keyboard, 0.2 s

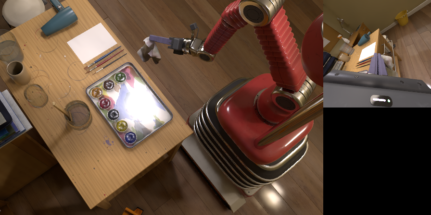R 57 1307 781, -82 40 41, 56 72 41, 2. Camera 2126, 7 94 33, 100 -7 0

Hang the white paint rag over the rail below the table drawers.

> a10 f41 s12 k4 j5 x2
